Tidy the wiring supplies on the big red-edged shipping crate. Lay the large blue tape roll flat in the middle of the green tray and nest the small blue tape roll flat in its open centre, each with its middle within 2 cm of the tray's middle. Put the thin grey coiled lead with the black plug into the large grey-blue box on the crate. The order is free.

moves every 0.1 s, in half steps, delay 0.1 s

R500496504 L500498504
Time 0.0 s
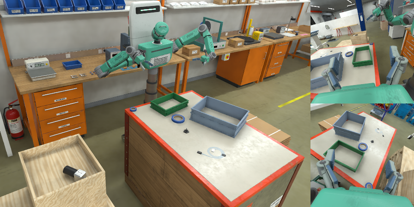C530 R494695737574550456449499414116e388720767 L612703815427507433432497574116e634650919

B501497496
B503488485
B505475470
L491496491 B507462457
B509452445
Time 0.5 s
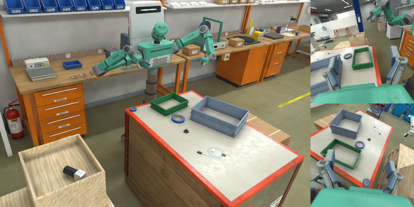C530 R484693735571550451444498417116e380720768 L606703805422506437437497578116e633650909

B510445435
B510441429
B510440427
B510441427
B509445432
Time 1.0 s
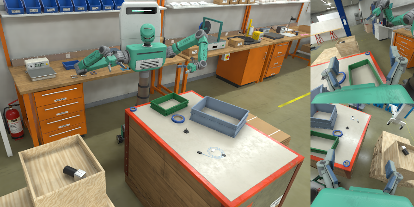C530 R425695718557550435425499434116e339722779 L561703756409508459458497591116e617649854

B508450439
B507459449
B506469462
B504481477
hold
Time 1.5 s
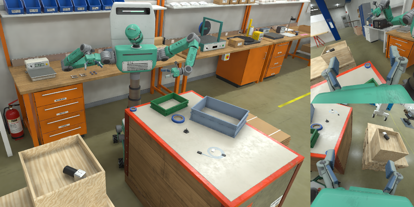C530 R382695718544550425414500449116e306720795 L522703730403508476476497597116e595650813

hold
hold
hold
hold
hold
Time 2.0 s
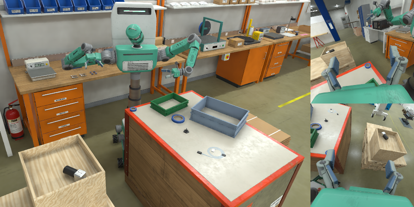C530 R384694720543550425414498449116e304719796 L525703730403506477477497597116e594650810

hold
hold
hold
hold
R505496504 L489516501499500498471 B500500500
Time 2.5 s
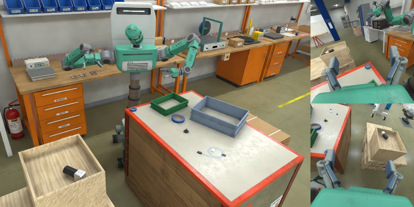C530 R381695719543550425414499449116e304721797 L522703729403507477477497597116e593650809

R502496504 L468536499502498495500
L447558494507492487500
L436570490509488477500
L432580490510486472500
L432584490511484469500
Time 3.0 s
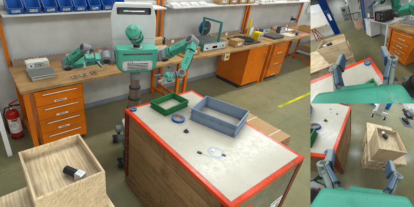C530 R382695719543550425414499449116e304721797 L510717727406520472471496596087e588651803

L432584490513482468500
L432582490513482468500e446504449
L432584490512482467500e446516445
L435584489510482468500e454530443
L439580491511484469500e434522442
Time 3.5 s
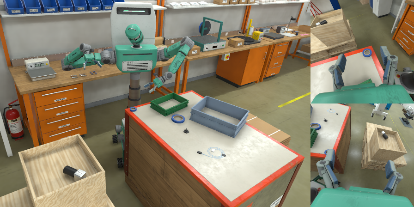C530 R381695719543550425414499449116e304720796 L491740723421548463455496589087e576652789

L441576495512486471500e386494445
L443574494509486475500e344480451
L444574491507488478500
L454564490503492485500
L469548493
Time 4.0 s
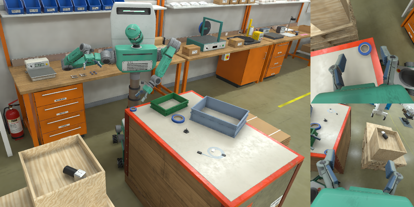C530 R381695719543550425414499450116e304720796 L475761721438568460445499584087e546653776

L489524497
L501506502
L504498503
L502496504500498500500
hold
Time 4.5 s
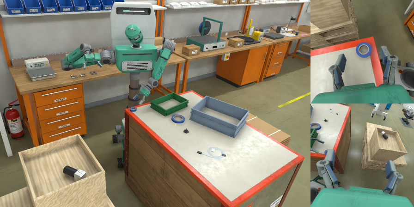C530 R382694719543550425414499449116e304720796 L472766720440569460444500583087e535656773

hold
hold
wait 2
L502494504
hold
L502496504
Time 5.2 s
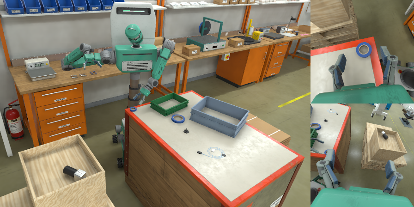C530 R382695719543550425414499449116e304720796 L472766720440569459444500583087e535655773

hold
hold
L492510497
L482524491
L475540486
L474546484
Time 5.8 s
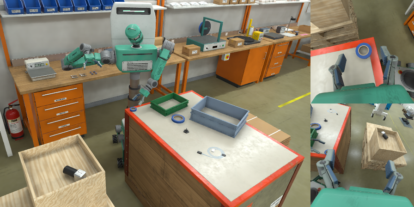C530 R382694719543550425414499449116e304720796 L470769719440569459444500583087e533658772

L481546490
L488538495
L495532498e490536485
L497524499e500532487
L498512501e501520493
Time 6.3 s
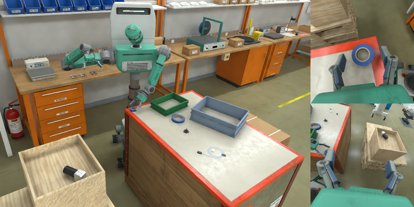C530 R381695719543550425414499449116e304720796 L465781716440569460444500583087e527668766

L501502502
hold
L502496504500500500462
hold
hold
hold
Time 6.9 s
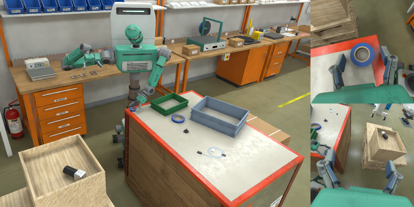C530 R382695719543550425414499449116e304720796 L465783715440569459444500583087e527670766

hold
hold
hold
hold
L501494502
L504478503
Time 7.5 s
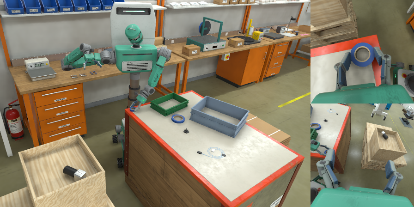C530 R382695719543550425414499449116e304720796 L465783715440569460444500583059e527670766

L508460503
L515444508
L523436510
L523446510
L520462508
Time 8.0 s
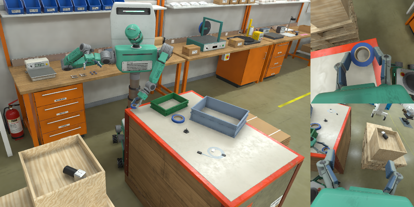C530 R381695719543550425414499449116e304720796 L468772716440569459443500582059e532662769

L511480503
hold
hold
hold
L518484509
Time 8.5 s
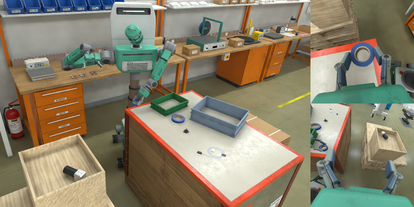C530 R382695719543550425414499449116e304720796 L470768717440569460444500583059e537659771

L540472515498498501500
L566466522498490501500
L585470528500484500500
L595474532500482500500
L598480532500480500500
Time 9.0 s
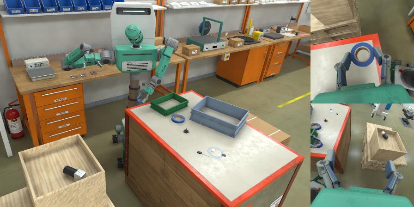C530 R382695719543550425414499449116e304720796 L483762720443569455438500579059e542651777

L602484531500478500500e532470531
L603490530500476500500e537476528
L602496532500478500500
L602500532500478500500
L603506530500478500500
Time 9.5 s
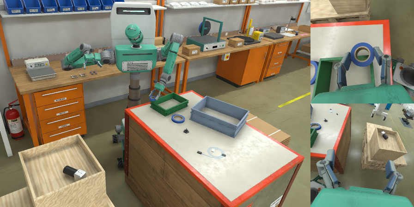C530 R382695719543550425414499449116e304720796 L510759729453568445424500565059e552643786

L603512530502478499500
L599522530502478499500
L593534528499480498500
L583552525499488498500
L568564519
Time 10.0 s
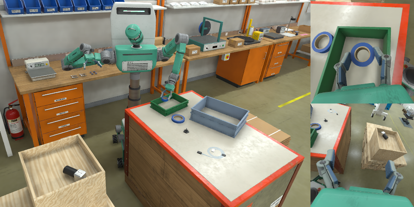C530 R382694719543550425414499449116e304720796 L536764736464569437413500549059e564644789

L543564509500498500500
L521558505
L505542502
L498526501500500500520
L498512501
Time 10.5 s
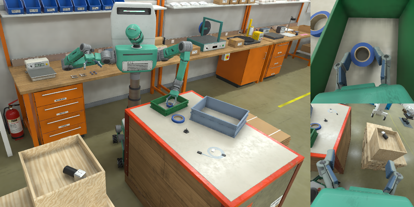C530 R382695719543550425414499449116e304720796 L547780738466569436412500547059e572659782

hold
hold
hold
hold
hold
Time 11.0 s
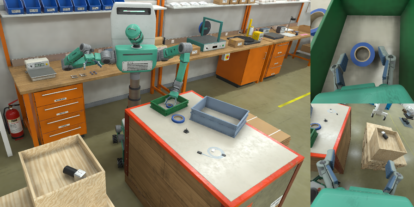C530 R382695719543550425414499449116e304721796 L546782738466569436412500547079e572660781

hold
L504474507
L510448511
L517426502
L524416485500500500537e518436565
L532424454e530456561
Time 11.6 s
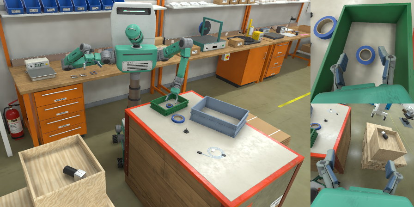C530 R381695719543550425414499449116e304721796 L549770738466569436412500547079e573652788

L538442426e542486546
L541464409e549520524
L541482402498502501500e550542505
L540498400e536556483
L540508398e502552456
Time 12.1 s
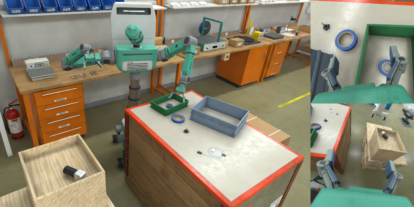C530 R382695719543550425414499449116e304720796 L558760716465569436412500548116e584651798

L532516402e468544433
L524522411e453544427
L514526436e463544442
L507524462e478538462
L503514485e490524480
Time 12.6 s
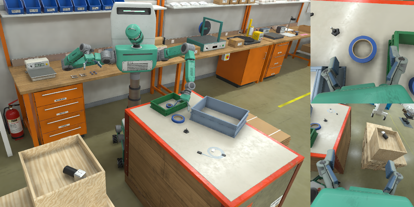C530 R381695719543550425414499449116e304721797 L565765693465569436412500548116e578662784

Le496510493
hold
hold
L496512493
L489526483
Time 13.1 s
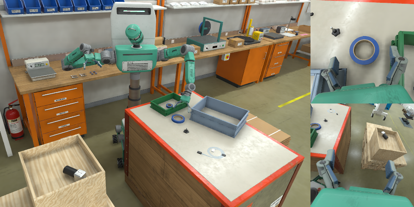C530 R382694719543550425414499449116e304721797 L566767692465568436412500548116e577665782

L484540474
L484546474
L488546481
L492540489
L495532494
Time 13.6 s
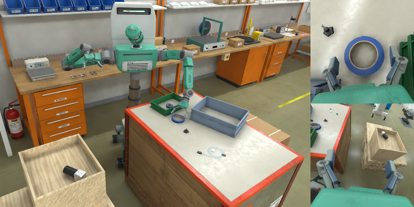C530 R382695719543550425414499449116e304721796 L562779685465569436412500548116e575676776

L499526498
L500512500
hold
hold
L502496504500500500471
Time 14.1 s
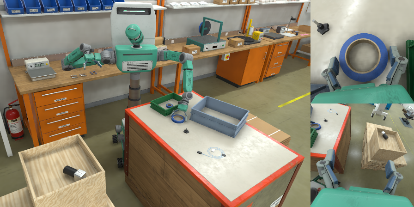C530 R382695719543550425414499449116e304721797 L561784684465568436412500548116e575681774

hold
hold
hold
hold
hold
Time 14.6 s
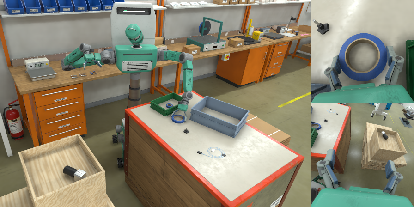C530 R382695719543550425414499449116e304721797 L561784684465569436412500548106e575681774

L501496502
L501480502
L501460502
L500444504e485458506
L500438504e480454506
L502444504e480460506
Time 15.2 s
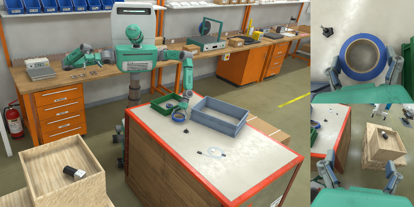C530 R382695719543550425414499449116e304721797 L561777684465568436412500548106e574676775

L501460502e483474502
L502480504e490490498
Le495498498
hold
hold
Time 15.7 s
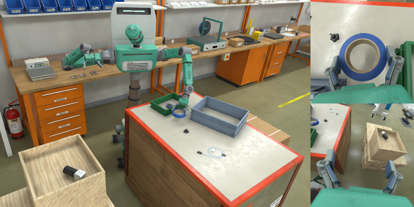C530 R382695719543550425414499449116e304721797 L561769684465569436412500548106e572669776

L498478517
L493460535498504501500
L486448564498510501500
L480452587500516500500e515440546
L477462602500520500500e518444552
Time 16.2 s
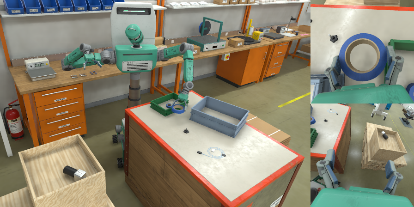C530 R382695719543550425414499449116e304721797 L559761694462568437414500552106e575662782

L475472608501520502500
L472484611501522502500
L473496613502522499500
L473514609502522499500
L472530602501520502500
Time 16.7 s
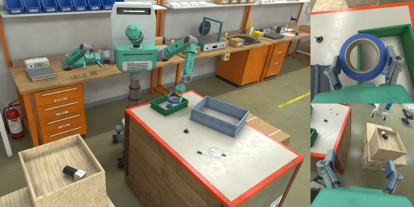C530 R382694719543550425414499449116e304721796 L552757722452568445425501567106e584650798

L475554583501514502500e555544519
L479570560501508502500e558568508
L486566534e546570498
L494548514
L498524505
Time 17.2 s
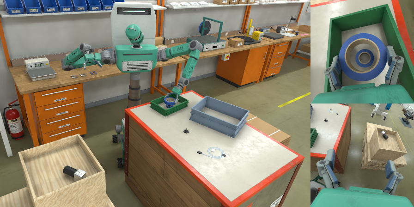C530 R382695719543550425414499449116e304721796 L546772738446568450432500573106e599662805

hold
hold
hold
L501510502
L500524500
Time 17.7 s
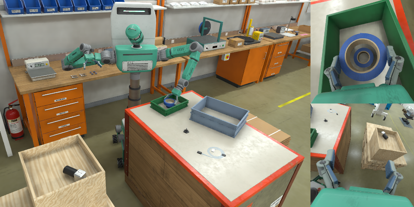C530 R382694719543550425414499449116e304721797 L546774738446568450432500573106e600666804

L500528500
L501526502
L502522504
L502520504499500498514
hold
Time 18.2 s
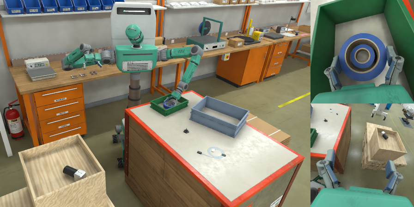C530 R382695719543550425414499449116e304721797 L546781737446568450432500573106e602673802

L502502504500500500500
hold
hold
hold
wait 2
L505474506
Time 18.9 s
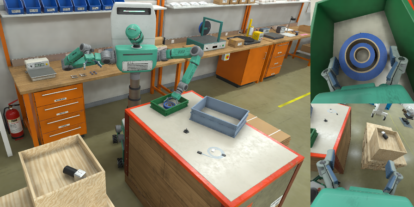C530 R382695719543550425414499449116e304721796 L546783737447568450432500573116e603674802

L510448511
L522422516498498501500
L535408520498494501500
L553406520496484502500
L567412521496474502500e496432579
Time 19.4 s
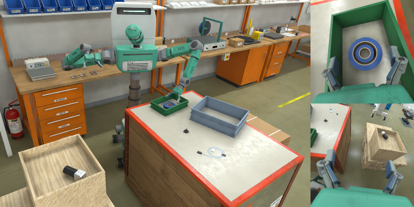C530 R382695719543550425414499449116e304721797 L551768740448568448430500572116e601661810

L583424520496470505500e500446581
L592434517494468505500e499458580
L601446517493468504500
L605454515495468503500
L609462515495466503500
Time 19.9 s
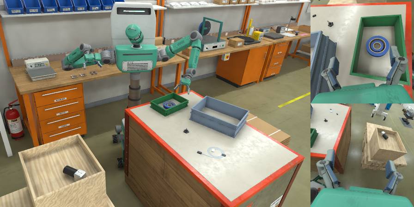C530 R382695719543550425414499449116e304721796 L572749745461563433414501550116e601647832

L611470514493466504500
L608480513495472503500
L603486512496478502500
L581492508498486501500
L555496505
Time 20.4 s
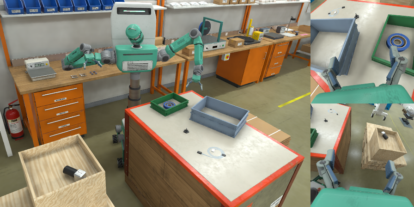C530 R382694719543550425414499449116e304721796 L601742748479559422403500526116e601645843

L527496504
hold
hold
hold
hold
